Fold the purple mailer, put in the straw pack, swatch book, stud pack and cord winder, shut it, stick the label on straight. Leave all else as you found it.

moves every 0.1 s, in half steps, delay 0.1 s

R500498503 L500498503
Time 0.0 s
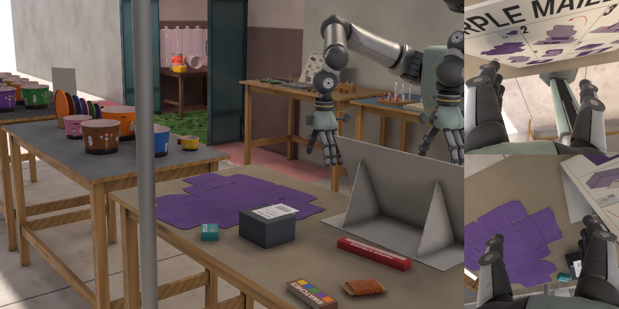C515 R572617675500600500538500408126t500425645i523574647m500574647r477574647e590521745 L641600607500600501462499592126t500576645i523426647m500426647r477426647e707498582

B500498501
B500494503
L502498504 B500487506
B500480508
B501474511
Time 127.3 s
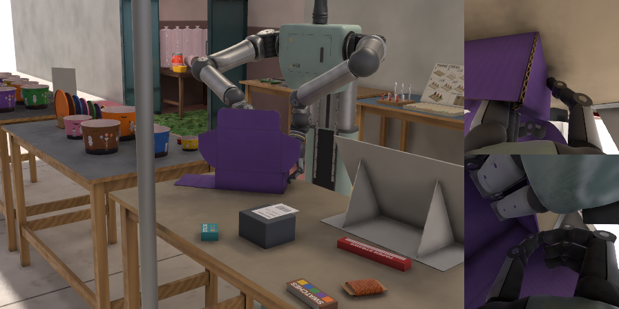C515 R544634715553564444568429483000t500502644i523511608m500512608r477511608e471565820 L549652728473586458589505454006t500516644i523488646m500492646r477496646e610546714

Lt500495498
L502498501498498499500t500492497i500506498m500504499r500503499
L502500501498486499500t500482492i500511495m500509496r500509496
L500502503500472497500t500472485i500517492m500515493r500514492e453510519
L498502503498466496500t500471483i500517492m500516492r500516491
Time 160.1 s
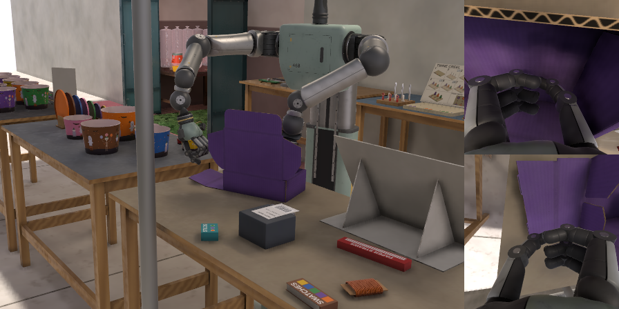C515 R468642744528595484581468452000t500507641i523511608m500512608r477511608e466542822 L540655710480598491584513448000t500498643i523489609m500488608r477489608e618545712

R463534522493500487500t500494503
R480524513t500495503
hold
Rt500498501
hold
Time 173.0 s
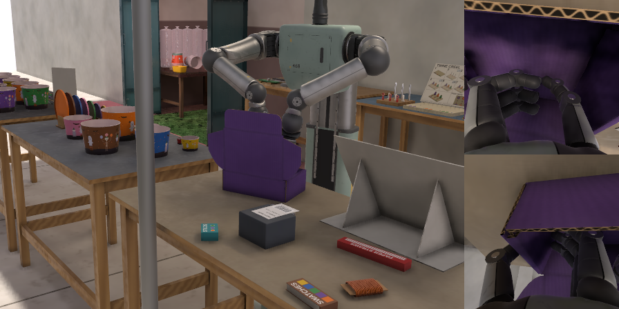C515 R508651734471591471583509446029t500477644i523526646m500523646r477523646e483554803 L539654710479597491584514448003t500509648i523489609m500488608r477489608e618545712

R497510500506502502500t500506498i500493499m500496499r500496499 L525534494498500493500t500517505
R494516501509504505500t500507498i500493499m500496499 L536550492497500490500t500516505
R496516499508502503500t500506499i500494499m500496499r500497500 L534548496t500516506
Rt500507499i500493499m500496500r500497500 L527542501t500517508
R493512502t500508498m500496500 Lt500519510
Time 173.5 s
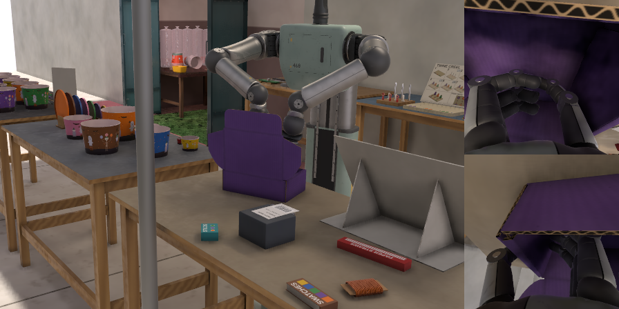C515 R508653734469592475582512445023t500480643i523523646m500520645r477518645e486555801 L541656708480597490584511448000t500497642i523489609m500488608r477489608e618546712

Rt500509497
Rt500510497i500493499m500496500 L515532509500500493500
R492512504t500511496m500495499r500497499 Lt500524512
Ri500492498r500496499 Lt500525512
R492512504 Lt500526512
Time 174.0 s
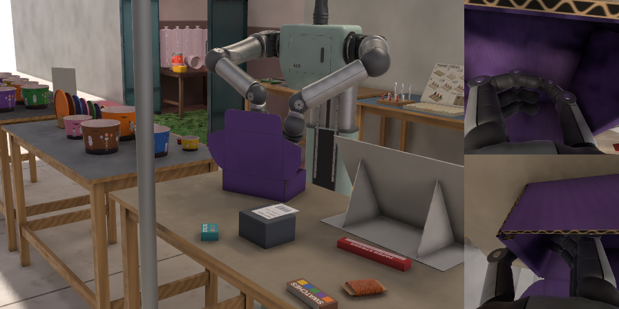C515 R508653734470592475583512445022t500480643i523523646m500520645r477518645e485555801 L542656707481598489585511448000t500494640i523489609m500488608r477489608e618546712

Rt500512496i500491498m500494499 Lt500527512
R491512505t500513495m500493499r500495498 Lt500528513
Lt500529513
R489510504t500514494i500489498m500492498r500494498
R488510506500498497500 Lt500530513
R488510506496496495500t500515494i500488497m500491498r500493498 Lt500531513
R490508507493496492500 Lt500532513
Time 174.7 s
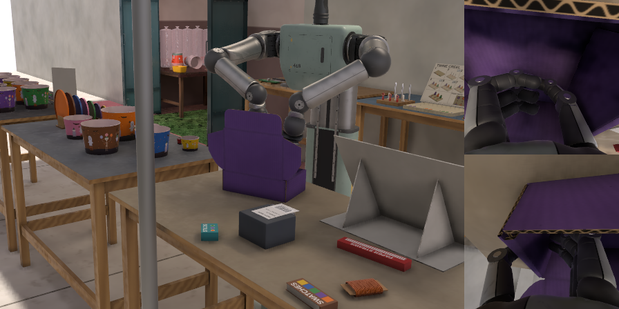C515 R507653734472592474583510445022t500481643i523523646m500520645r477518645e484555803 L542656707481598490585511448000t500495641i523489609m500488608r477489608e618546712

R490506507492496494500t500516494i500487497m500490498r500492498 Lt500533513
Ri500486496m500489497r500490497 L515534509t500534513
R494506505500498500500 Lt500534513
Rt500516493i500484495m500486496r500487495 Lt500535512
R498504503500500500500t500516493r500487495 Lt500535512
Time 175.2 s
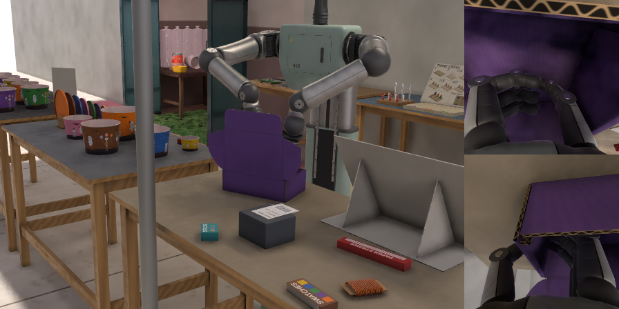C515 R506653734477592468585503447017t500485642i523521646m500519646r477517645e479555808 L542656708481598490585511448000t500496642i523489609m500488608r477489608e619546712

R498504503t500517493i500486496m500487497r500487496 Lt500535512
Rt500517493m500489497r500487496 Lt500536512
Rt500516493i500492498m500491497r500488496
Rt500517492i500490497m500489497r500487495 L517534508t500536512
R503502500493498500500t500518491i500489496m500489496r500486494 L518520506
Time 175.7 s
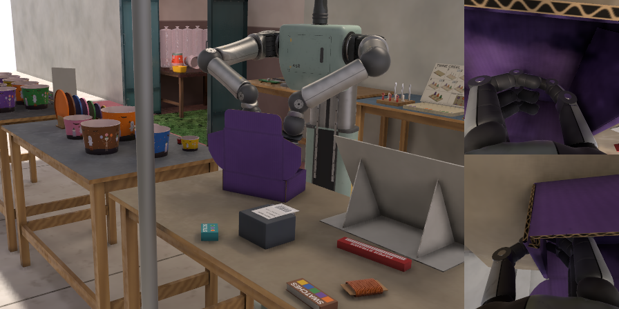C515 R506653735477592468585503447005t500490641i523512644m500512645r477512644e478555808 L542656708481598490585511448000t500497642i523489609m500488608r477489608e619546712

R503502502483496499500t500519490i500488496m500488496r500485494 L514500508501502496500
R502502504480494500500 L491476521507502508500
R502500504482494501500t500521489i500488495m500487495r500484493 L459456534513502525500t500530508e529490495
L433438534518502536500t500520503
L420426529518504542500t500489497
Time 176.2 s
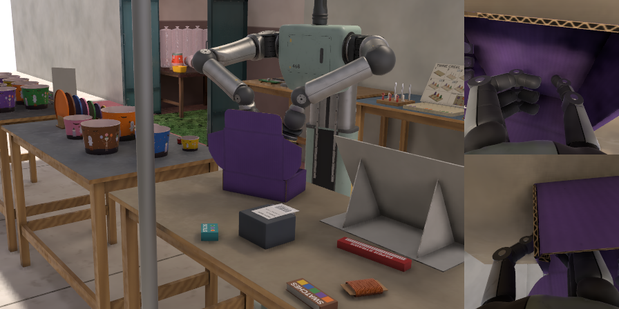C515 R506653735479587456587496451004t500490641i523511644m500511645r477511645e473556814 L535648713469595497582525448022t500529654i523489609m500488608r477489608e623544711

L411430520520504543500t500476494
Rt500519490i500489496m500488495 L406440514521502544500t500477494
L402464523519502540500t500484495e485536503
L403490531516502535500t500488495e464544508
Rt500518491m500489496r500485493 L423504531510502523500t500491496
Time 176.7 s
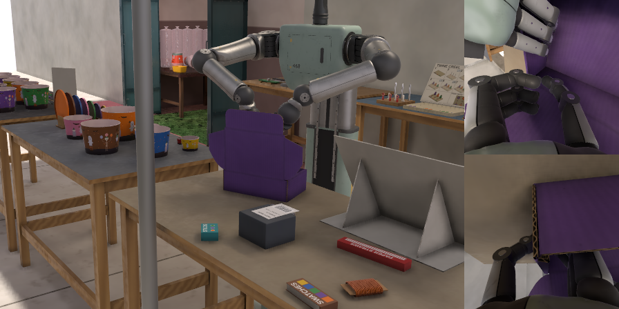C515 R506653735479587456587496451004t500490641i523511644m500511645r477511645e472556815 L509634719437576514564562454001t500507648i523489609m500488608r477489608e627548711

L456510524
L477510517t500497499
Rt500518492 L489510511
L495506506
Rt500517492i500490496
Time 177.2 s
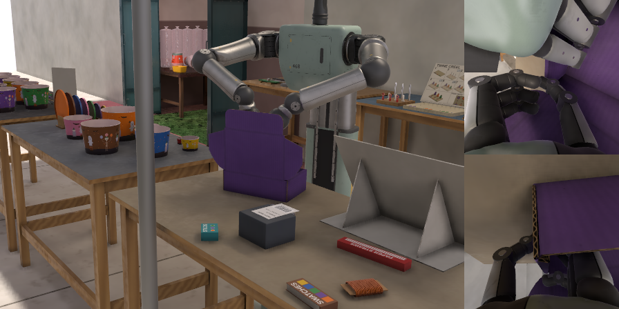C515 R506653735479587455587496451004t500490642i523511644m500511646r477511645e472556815 L499636724432571517559567455000t500500645i523489609m500488608r477489608e619554712

Rt500516493i500490497m500490496r500486493
Rt500514493i500491497m500491496
Rt500513494r500487494 L500500503
Rt500512495i500492497m500492497 L499508502
Rr500488494 L498514503500498503500
Rt500511495m500493497 L498520503
Rt500511495 L500524503
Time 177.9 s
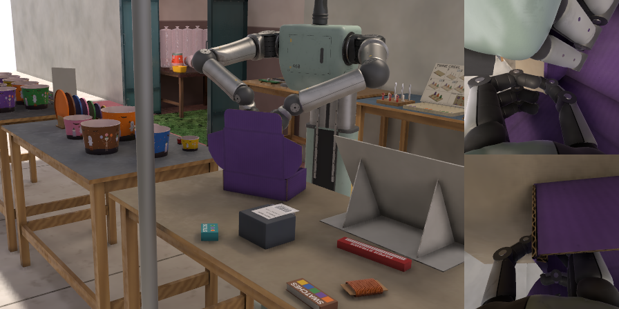C515 R506653735479587455587496451005t500489643i523511644m500511646r477511645e472556815 L499637724431570517559568456000t500497644i523489609m500488608r477489608e619555713

Rr500490495 L502526501t500506503
Ri500493498 L503528502t500507504
Ri500492497 L506528502
L506528502t500512507
L506528502t500514509
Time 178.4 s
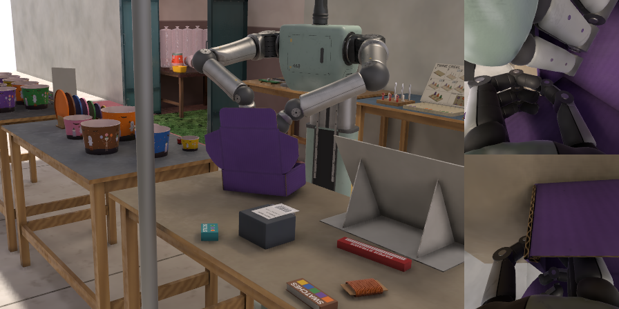C515 R506653735479587455587496451005t500489643i523511644m500511646r477510644e472556815 L499640723430569516558569456000t500488637i523489609m500488608r477489608e619558713

Rt500514495i500491497r500490496 L508526503t500517511
Lt500520512
Lt500523513
Lt500525514
Rt500512495m500494498 L504524505t500527514
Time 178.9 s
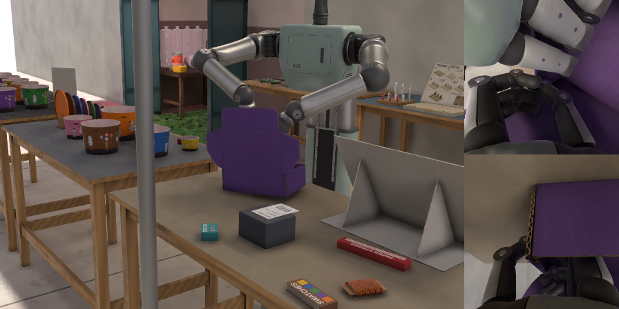C515 R506652735479587455587496451005t500489643i523511645m500511646r477510645e472556815 L499641723429569516557569456000t500485636i523489609m500488608r477489608e619559713

Rt500510496i500492497m500495498r500491496 Lt500530515
Rt500509496r500492496 L508516503t500532515
Rt500508497i500493498r500493497 L509508502t500533515
Rm500496499 L506504502t500534514
L503502502t500533513
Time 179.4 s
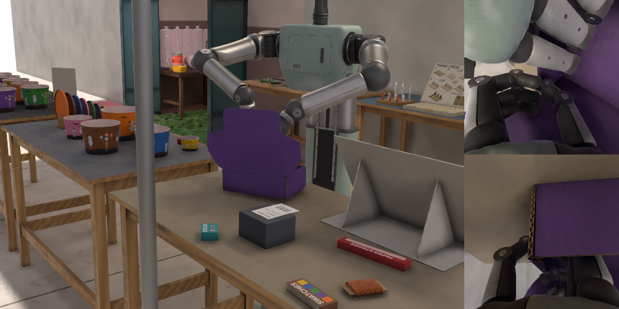C515 R506653735479587455587496451005t500489643i523511645m500511646r477511645e472556815 L499639723429569517557569456000t500491640i523489609m500488608r477489608e620558713

Rt500507497 L503504502t500535512
Rt500506498 L503506500t500534510
Ri500494497
Rt500505498m500496498 L505516496
Ri500495498m500497499
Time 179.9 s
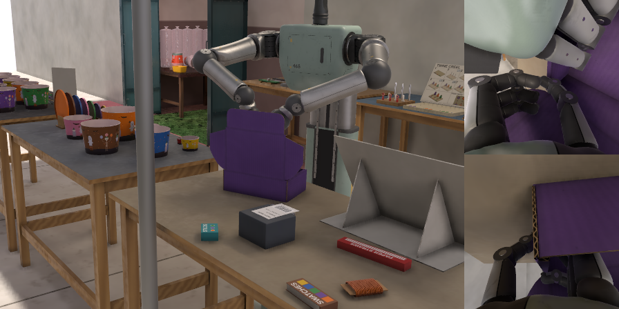C515 R506652735479587455587496451006t500489643i523511645m500512646r477511645e473556815 L499635724430569517557569456000t500505647i523489609m500488608r477489608e620556713

Lt500525506
Rt500504499i500496498r500494497 Lt500524506
Rt500502499i500498499m500499499r500498499 Lt500523506
R499500502t500499500i500501500m500500499r500501500 Lt500522505
Rm500501500 Lt500521505
Rt500499500 Lt500520505
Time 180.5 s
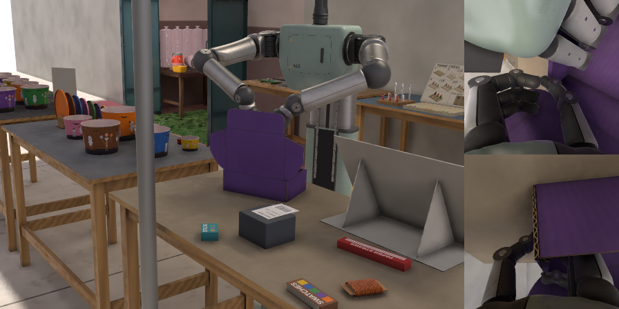C515 R506653735479587455587496451007t500488643i523512645m500513646r477513646e472556815 L499635724430569517557569456000t500506648i523489609m500488608r477489608e620556713

Rt500499500i500501500m500501500r500501500 Lt500520505
Rt500497500i500502500m500503500r500502500 Lt500519505
Rt500493500i500508500m500507500r500507500 Lt500518505
Rt500490501i500510501m500509500r500508500 Lt500516505
Lt500515505
